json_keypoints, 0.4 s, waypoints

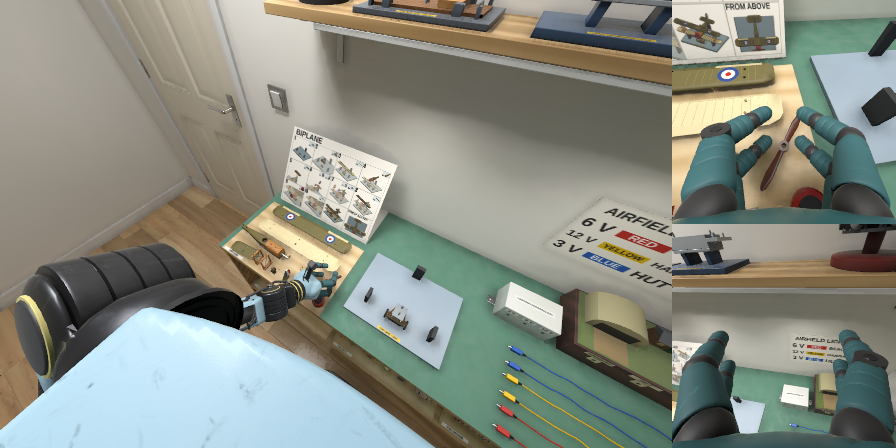R 444 -305 588, 94 18 -29, 17 -98 -5, 112, tips 19 -66 131, 19 66 131, -19 66 131, -19 -66 131. L 374 242 49, 81 -14 -57, -17 -99 1, 25, tips 19 21 131, 19 -20 131, -19 -21 131, -19 20 131. Base. Head 33 52. Camera 114 40 729, 52 34 -79, 54 -84 0
{"right": {"points": [330.8, -327.1, 623.4, 432.1, -240.7, 591.8, 454.9, -370.2, 584.9], "thumb": [18.6, -65.9, 131.2], "index": [18.6, 65.7, 131.2], "middle": [-18.6, 65.7, 131.2], "ring": [-18.6, -65.7, 131.2]}, "left": {"points": [276.7, 259.3, 116.7, 370.2, 220.1, 48.8, 377.6, 264.0, 48.2], "thumb": [18.6, 20.5, 131.2], "index": [18.6, -20.2, 131.2], "middle": [-18.6, -21.4, 131.3], "ring": [-18.6, 20.4, 131.1]}, "base": [0.0, 0.0, 0.000], "head": [0.576, 0.907]}

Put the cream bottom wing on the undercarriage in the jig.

{"right": {"points": [330.6, -327.4, 623.3, 432.0, -241.0, 591.7, 454.7, -370.5, 584.9]}, "left": {"points": [276.4, 259.4, 124.9, 370.0, 219.9, 57.1, 377.5, 264.0, 56.5], "thumb": [18.6, 21.0, 131.1], "index": [18.6, -20.1, 131.0], "middle": [-18.6, -20.7, 131.5], "ring": [-18.6, 20.5, 131.5]}}
